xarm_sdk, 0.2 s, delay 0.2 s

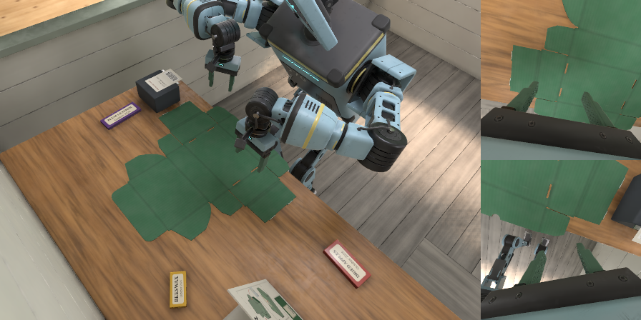R 395 -171 109, 4 -2 -100, 55 -83 4, 60. L 544 134 119, 9 0 -100, 0 -100 0, 84. Base. Camera 1018 525 939, -44 -40 -81, -73 67 7
right.set_servo_cartesian([394.6, -171.2, 108.8, 177.6, -1.0, 33.6])
right.set_gripper_position(461)
left.set_servo_cartesian([544.3, 134.3, 119.5, -179.7, -5.2, 0.1])
left.set_gripper_position(649)
base.move(0.0, 0.0, 0.0)

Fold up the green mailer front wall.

right.set_servo_cartesian([395.4, -105.8, 98.1, 176.0, -1.0, 61.3])
left.set_servo_cartesian([556.2, 98.7, 96.3, -179.7, -9.8, 0.1])
base.move(0.1, 0.0, 0.0)
